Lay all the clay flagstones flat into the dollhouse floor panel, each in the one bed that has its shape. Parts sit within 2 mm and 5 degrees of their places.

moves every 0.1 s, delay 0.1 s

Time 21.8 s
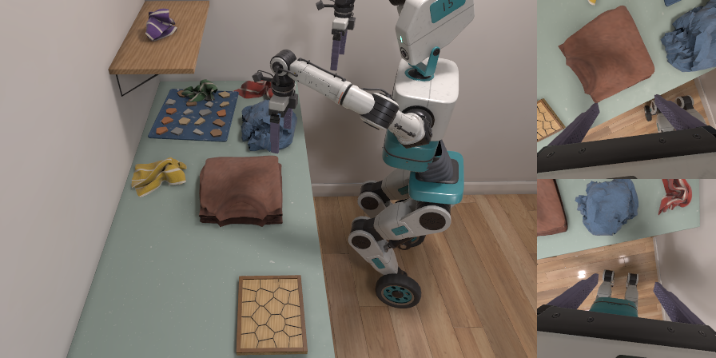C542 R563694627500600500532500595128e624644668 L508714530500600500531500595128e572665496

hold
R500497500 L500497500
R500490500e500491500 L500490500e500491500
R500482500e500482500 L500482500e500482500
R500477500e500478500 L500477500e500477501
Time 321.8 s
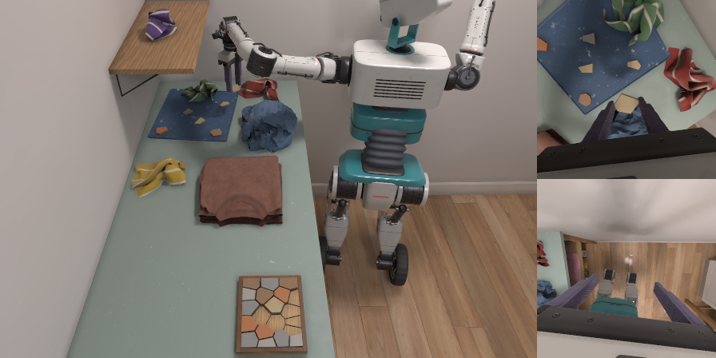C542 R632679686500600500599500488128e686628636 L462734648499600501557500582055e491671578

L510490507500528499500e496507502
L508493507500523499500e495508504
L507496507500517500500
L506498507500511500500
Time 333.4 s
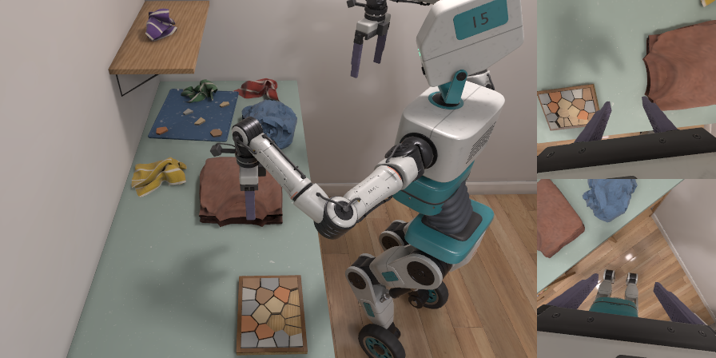C542 R580679582500600500568500573128e652629597 L484728466501600500496500600072e537694424

hold
B502500498
B506500490
B514500478
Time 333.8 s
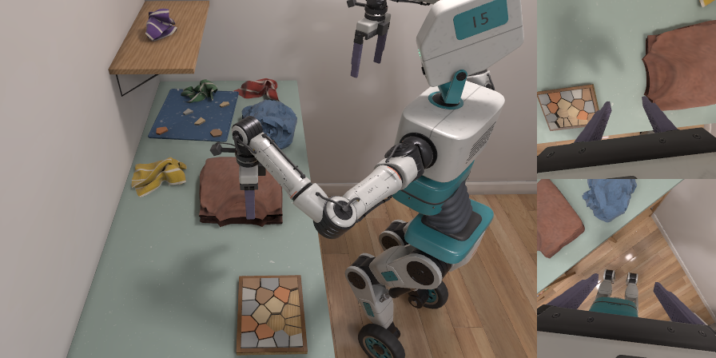C542 R580679583500600500569500573128e652629597 L484728467500600500497500600072e537694424

Le501496499 B522499466
L499501502 B529499455
R500501502 B535498445
L500500502 B540498437
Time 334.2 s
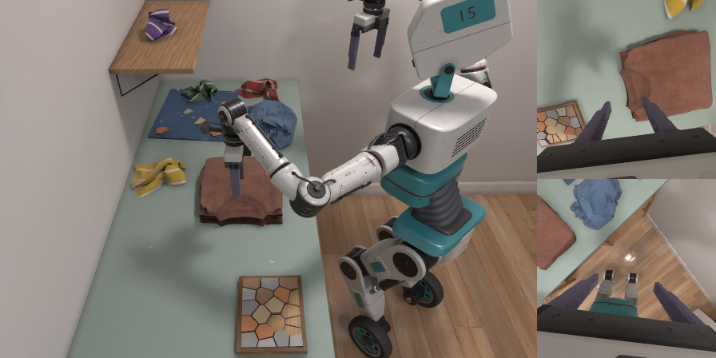C542 R581679597500600500577500564128e654628602 L472728493501600500508500600072e523692441

B544497431
R501500501 L500500502 B547497426
B549497424
B549497424
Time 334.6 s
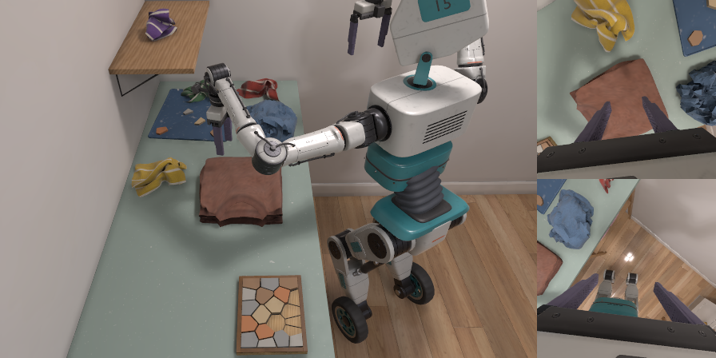C542 R588679623500600500589500546128e660628612 L459728545501600500530500596072e497693482

B547496425
B545496428
B542497434
B537498442
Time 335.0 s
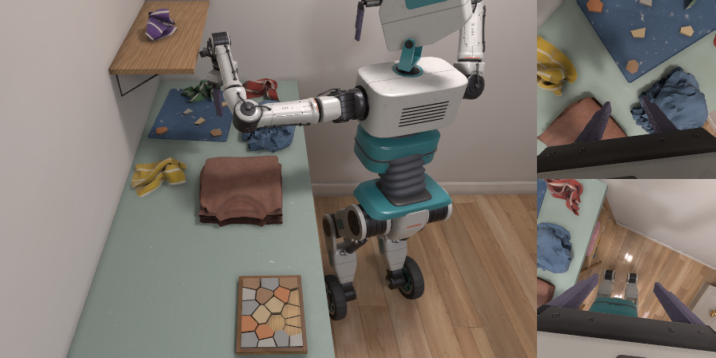C542 R601679649500600500597500525128e668628622 L457728601501600499550500586072e480693532

B531499450
L500499498 B525499460
B518499472
R499499499 B510500484
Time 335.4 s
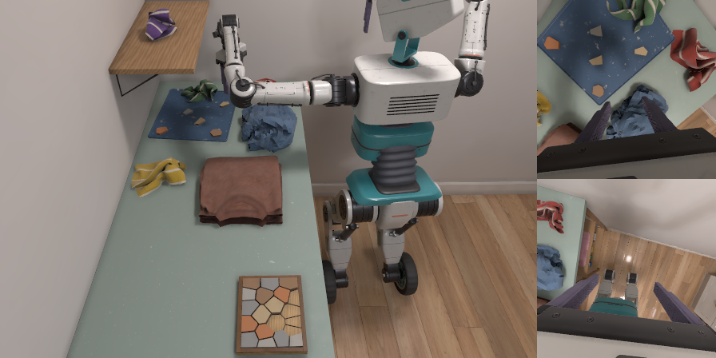C542 R611679663500600500599500512128e675628627 L463728636500600499562500579072e476693567

L499500498e500503499
hold
R499500499
hold
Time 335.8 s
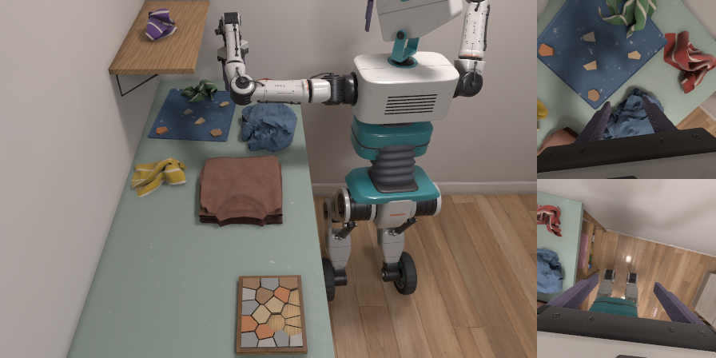C542 R612679664500600500600500510128e676629628 L463728639500600500563500577072e475694574

L500500500
hold
hold
hold
L491502497
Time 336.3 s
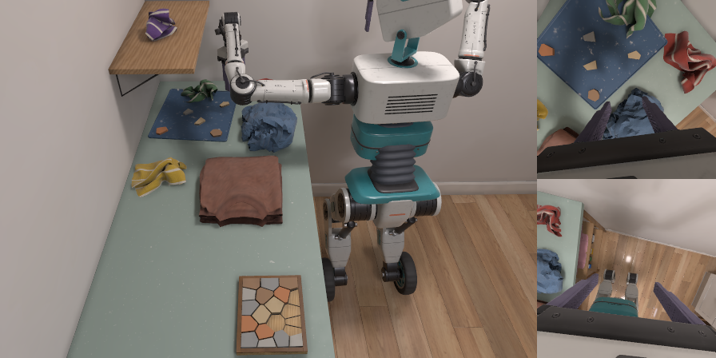C542 R612679664500600500600500510128e676629628 L463728640500600500563500577072e475694573

L481506495
L479519503500501500500
L481534515
L486544526500502500500
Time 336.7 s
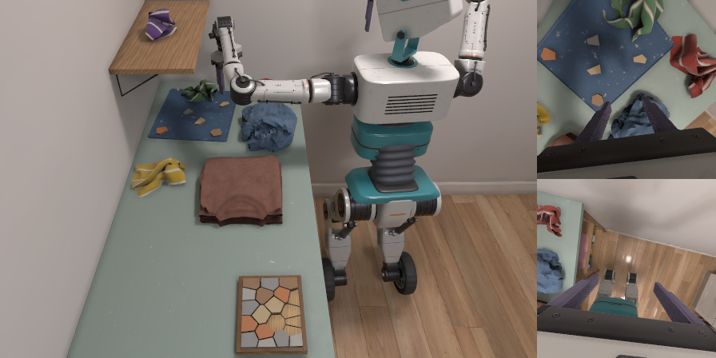C542 R612679664500600500600500510128e676629628 L456734640501600500564500577072e475693573

L491547534
L494544540501501501500
L493537542501501502500
L491525540501502502500
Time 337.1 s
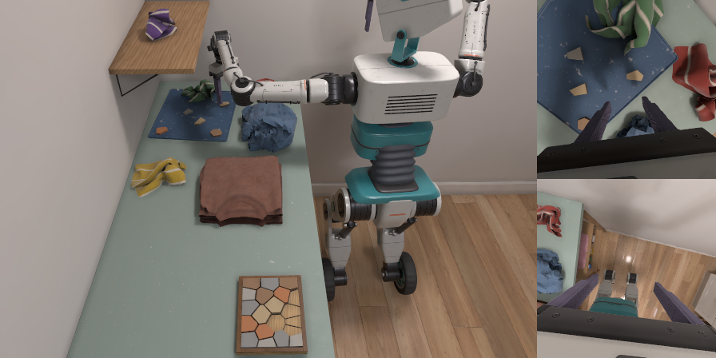C542 R612679664500600500600500510128e676629628 L452753655501600499565500576072e475701584

L489515535
L491512522
L495512510
L497508503
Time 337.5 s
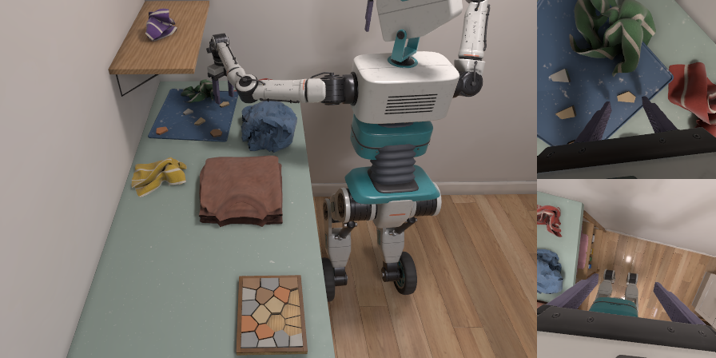C542 R612679664500600500600500510128e676629628 L448761667500600500567500575072e479708600

hold
hold
hold
L499505502
L499510503
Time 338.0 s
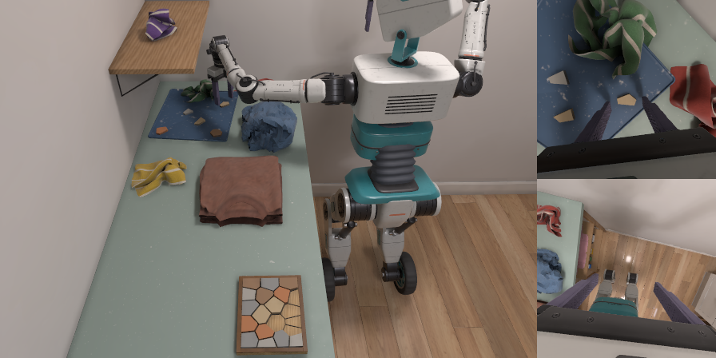C542 R612679664500600500600500510128e676629628 L448762667500600500567500575072e479709600

L499511502
L499509501500500500460
L500505500500500500460
L501501500500500500460
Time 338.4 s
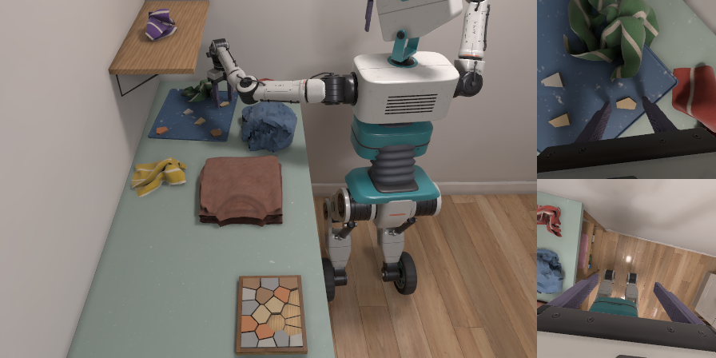C542 R612679664500600500600500510128e676629628 L447766668500600500566500575072e480710601

hold
L500500500500500500460
L500500500500500500460
L500500500500500500490
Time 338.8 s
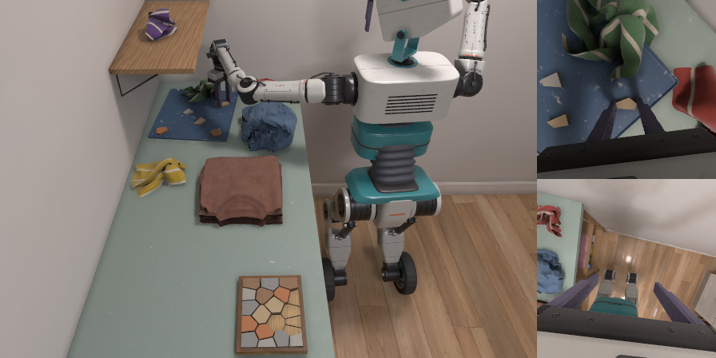C542 R612679664500600500600500510128e676629628 L448767668500600500567500575046e480710601

L500500500500500500490
L500500500500500500490
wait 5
L500492497
L502484491500499500500
L505481476500496499500
L509482462500492499500
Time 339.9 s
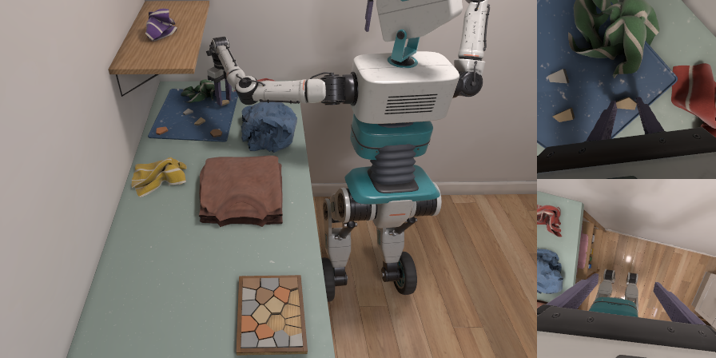C542 R612679664500600500600500510128e676629628 L448762665499600500566500576046e479709599

L511480450500488499500
L512477445500485499500
L512476443500483499500
L511477443500482498500
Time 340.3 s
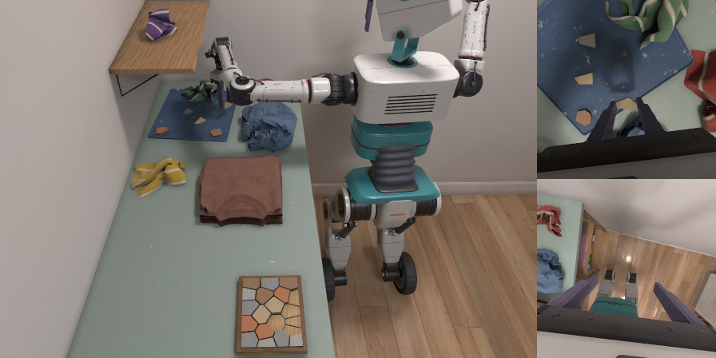C542 R612679664500600500600500510128e676629628 L453753644498600501550500587046e475696575

L509478443500480498500e520452450
L507478442500479498500
L505478442499478499500
L503478441499477499500
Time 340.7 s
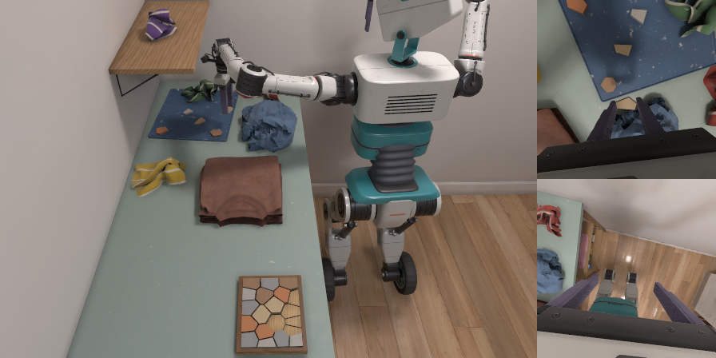C542 R612679664500600500600500510128e676629628 L456744619499600501522499597046e484673552

L501479441500475499500
L499480441500474499500
L496482441499473499500e531494467
L492485441499472499500e525507469
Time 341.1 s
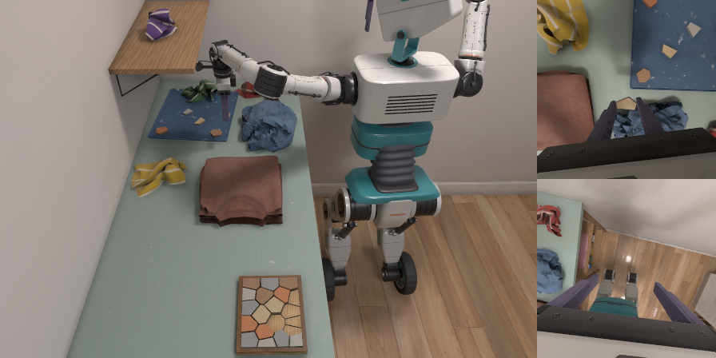C542 R612679664500600500600500510128e676629628 L456735593500600501485499599046e498664533

L486490441499470499500e518518472
L481496442499470500500e515512480
L475504447499472500500e509505490
L471511454499476500500
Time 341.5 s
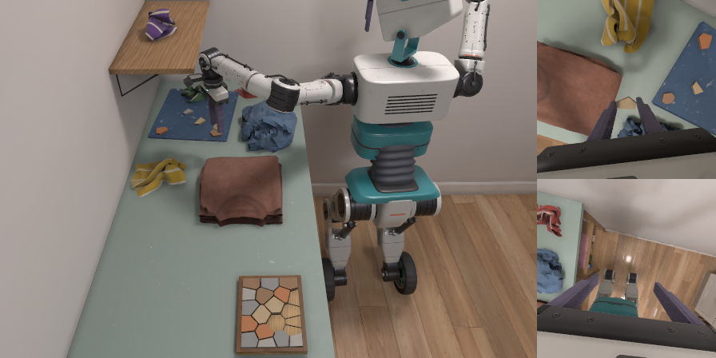C542 R612679664500600500600500510128e676629628 L450731568500600501444499583046e508668521

L471515465499483500500
L474516475499490501500
L480514483499495501500
L486510489
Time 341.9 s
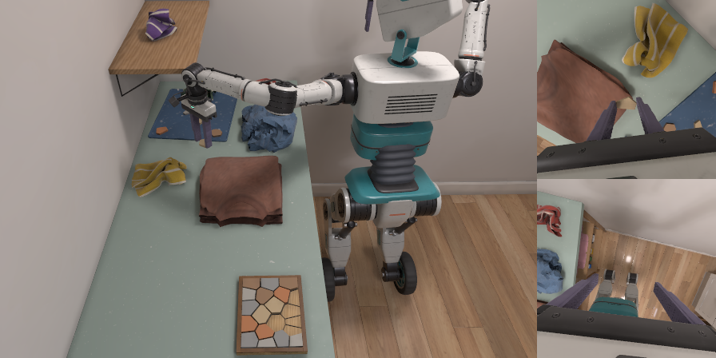C542 R612679664500600500600500510128e676629628 L439738554501600501426500568046e506671521

L493505495
L498502499
hold
hold
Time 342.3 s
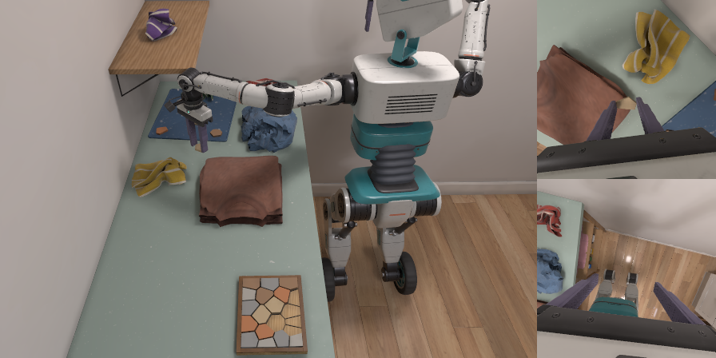C542 R612679664500600500600500510128e676629628 L436740552500600500426500567046e505672522

B498500503
B493500511
B486500523
L500500498 B479499536
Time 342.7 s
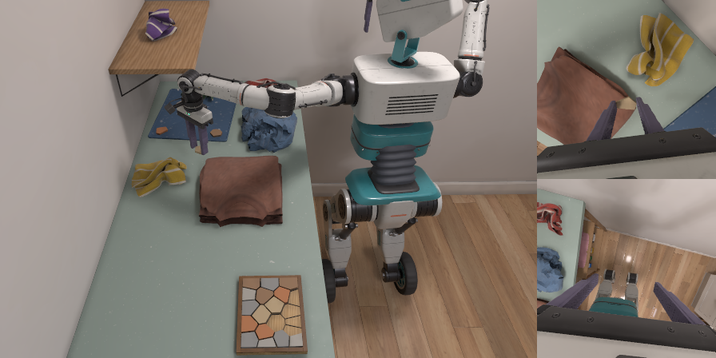C542 R610679662500600500599500512128e675629627 L437740546500600500425500566046e505672520

R499499498 B472499547
L500500498 B466498556
L500500498 B461498564
B458497570
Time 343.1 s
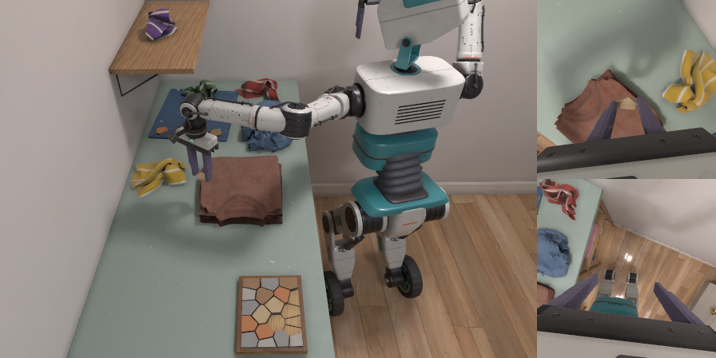C542 R599679648500600500596500527128e669629624 L445740506500600500416500554046e515672494

R500500500 B456497574
B455497576
R500500500 B455497576
B456497574
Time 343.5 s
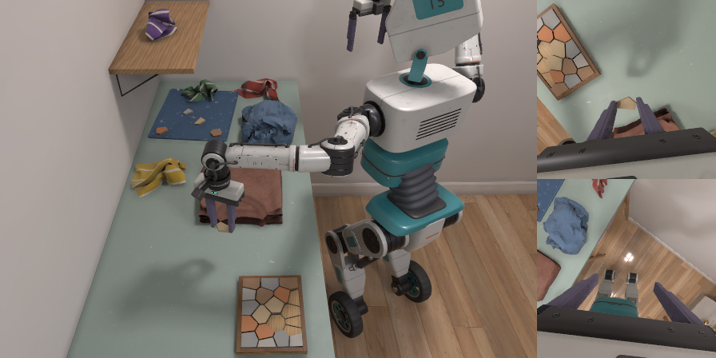C542 R586679623500600500588500548128e660629616 L468740450500600501406500533046e539673455

L501499500499499500500 B458497570
B462498563
B467498555
L499500501 B473498546
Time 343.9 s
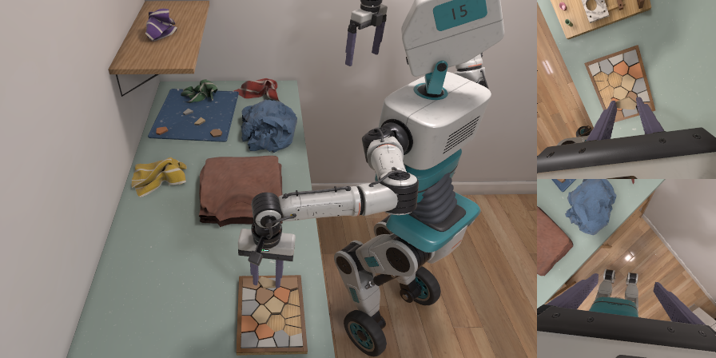C542 R580679598500600500576500565128e653629606 L500740406500600500401500512046e570672424

B479499536
L499500502 B486500524
R500501501 B493500511
R500501502 L498500502500501500500
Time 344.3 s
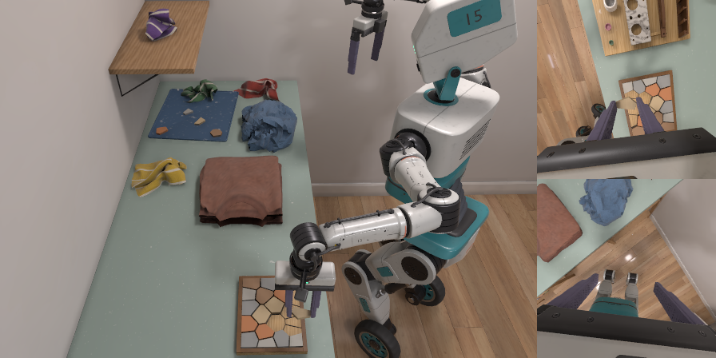C542 R579679587500600500569500572128e650629601 L517740387500600500400500502046e588672410

hold
hold
hold
hold
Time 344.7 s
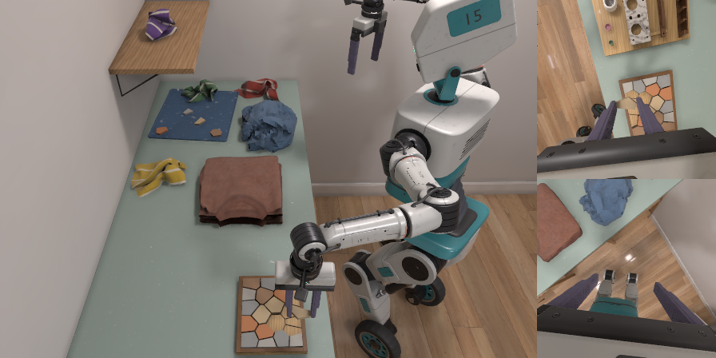C542 R579679588500600500570500572128e651629601 L517740388500600500400500503046e589672410

hold
L497507502500499500500
L494515504
L492523506500498500500
L492529506500496500500
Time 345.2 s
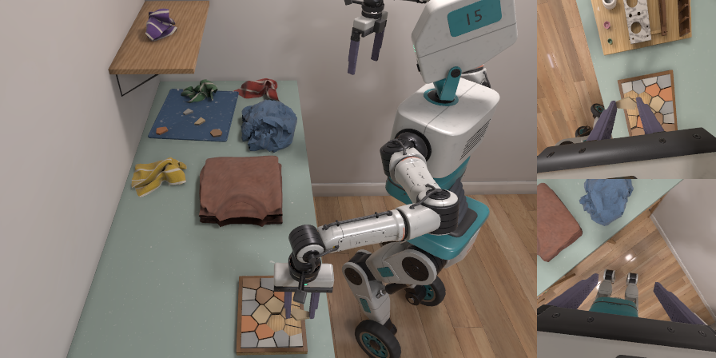C542 R579679587500600500569500572128e651629601 L516743389500600500400500502046e588673409

L493531505
L496529502
L498523501
L499517501
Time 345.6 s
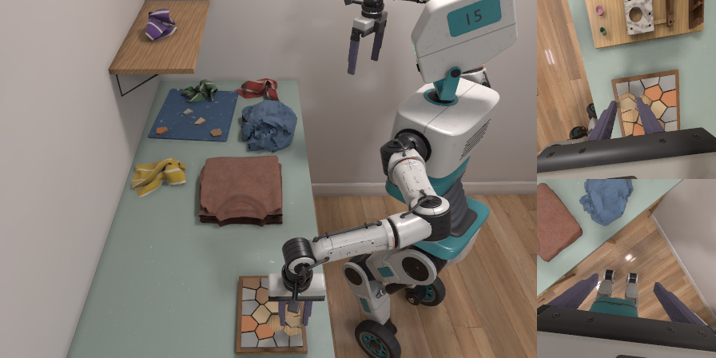C542 R579679587500600500569500572128e651629601 L513756391500600500400500499046e585678408

L500511500499499500500
L500507500
L501504500500500500500
hold
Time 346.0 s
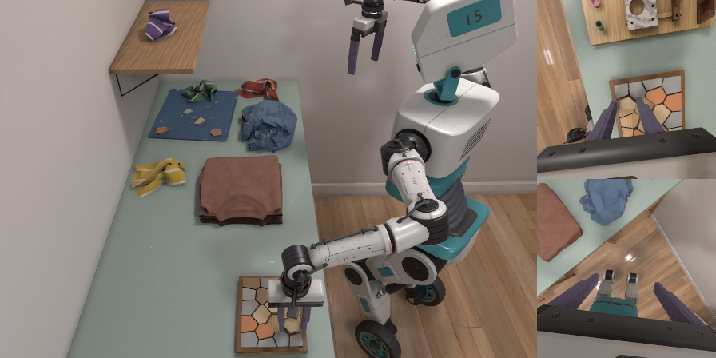C542 R579679587500600500569500572128e651629601 L513761391500600499400500498046e584679408

hold
hold
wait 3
L500502500
L499504500
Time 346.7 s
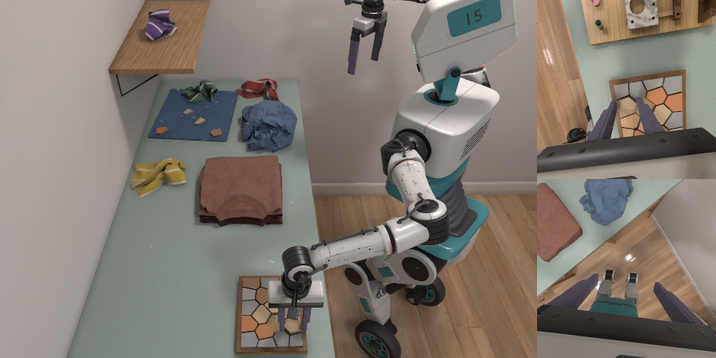C542 R579679587500600500569500572128e651629601 L513762391500600500400500498046e585680408

L499506501
L500506501
L500504500
hold
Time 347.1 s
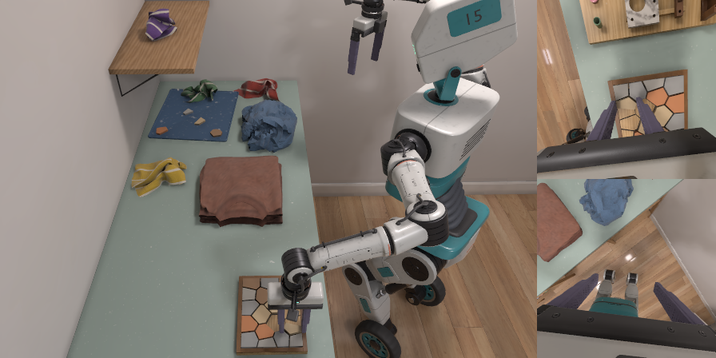C542 R579679587500600500569500572128e651629601 L513764391500600500400500498046e584680408

hold
L500501501
hold
L500500500
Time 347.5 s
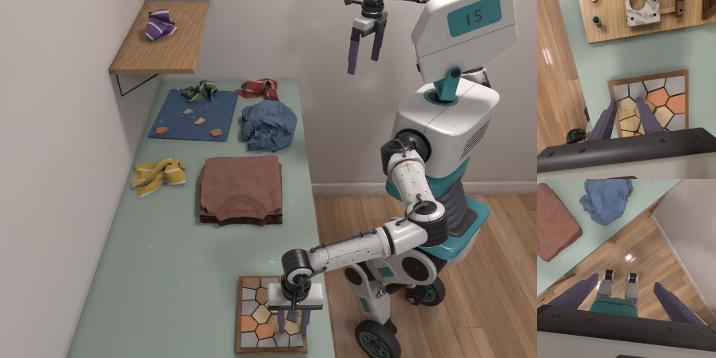C542 R579679587500600500569500572128e651629601 L513764391500600500400500498046e584680408

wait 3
L500499501
hold
L500500500
hold
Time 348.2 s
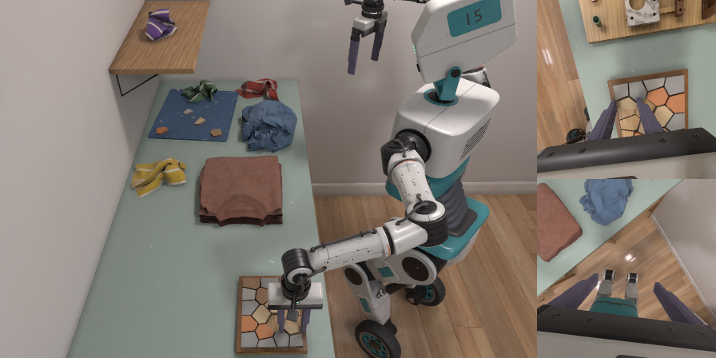C542 R579679587500600500569500572128e651629601 L513764391500600500400500498046e584680408

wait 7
L500500501
hold
hold
hold
L500500500500500500510
L500500500500500500506
hold
hold
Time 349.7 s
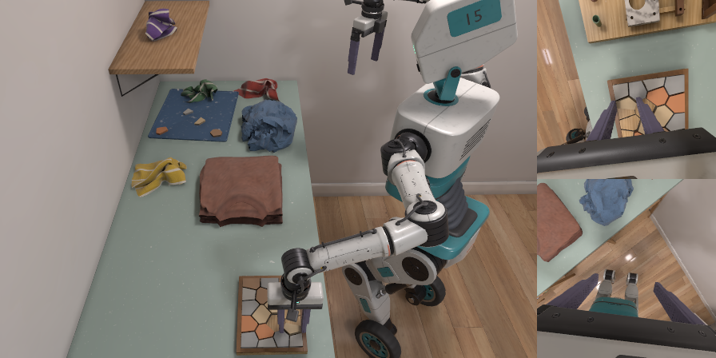C542 R579679587500600500569500572128e651629601 L513764391500600500400500498046e584680408

hold
hold
L500499500
L500497500
